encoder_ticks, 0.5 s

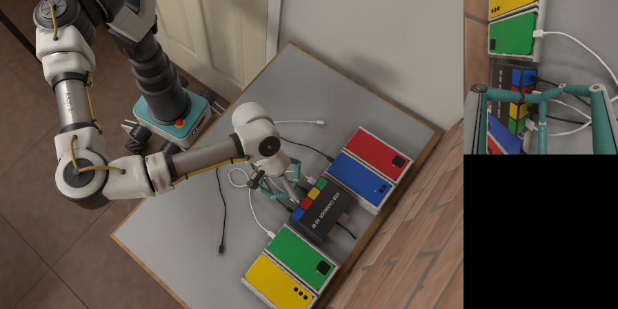R joints 95 48 -93 99 -124 74 90, 692 -224 8, 53 -15 -84, -69 49 -53, 0, tips 0 -2 165, 7 2 167, -4 6 167. Torso joints 264. Camera 718 -477 955, -24 28 -93, 85 52 -6
3124,2594,985,3178,635,2890,3068,0,0,-2,165,7,2,167,-4,6,167,264

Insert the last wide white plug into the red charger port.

3124,2594,985,3178,635,2890,3068,16,0,-15,167,13,7,167,-12,7,167,264
